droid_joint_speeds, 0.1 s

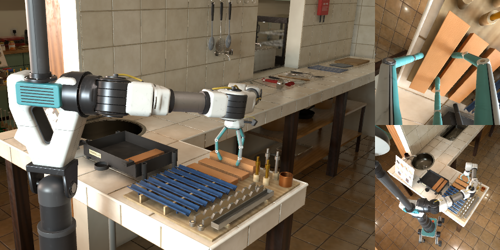R joints 76 60 -81 58 -95 83 27, 591 -511 45, 0 0 -100, -87 49 0, 86, tips 0 -49 200, 43 25 200, -43 25 200. Torso joints 465. Base. Camera -1115 -669 743, 93 20 -31, 21 -98 2

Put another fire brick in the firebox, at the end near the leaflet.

[0.00, 0.00, 0.00, 0.00, 0.00, 0.00, 0.00, 0.55, 0.000, 0.041, 0.000, -0.034, -0.019, 0.000, 0.034, -0.019, 0.000, 0.000, 0.000, 0.000, 0.00]
